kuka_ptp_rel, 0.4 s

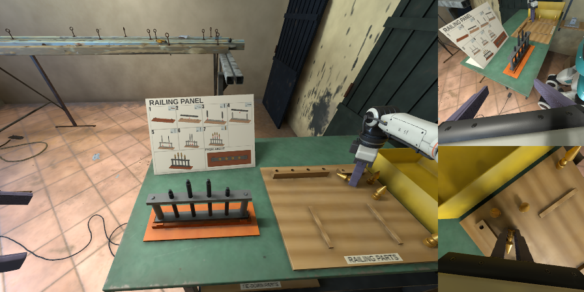R joints 84 38 -101 30 -87 84 -55, 566 -511 28, -10 -11 -99, -74 67 0, 20. L joints 99 123 -85 130 126 -71 -47, 303 351 231, 43 -56 -71, -80 -61 0, 128. Torso joints 345. Base. Camera 156 -1 526, 78 -1 -63, -1 -100 0

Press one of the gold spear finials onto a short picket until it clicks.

R: PTP_REL {A1 5.18, A2 3.15, A3 -0.18, A4 7.01, A5 -1.03, A6 4.37, A7 3.36}
R: GRIP(0.0)
